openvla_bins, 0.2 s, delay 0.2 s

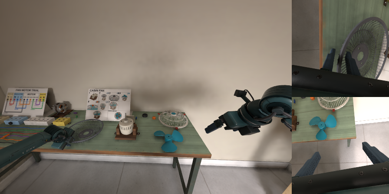R 309 131 406, -6 58 81, 99 -4 10, 110. L -497 296 658, -20 58 79, 20 -77 61, 27. Base. Head 7 21. Camera 542, 0 -93 -36

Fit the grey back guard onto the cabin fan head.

128 128 128 128 128 128 255 128 128 128 128 128 128 0 128 128 128 128 128
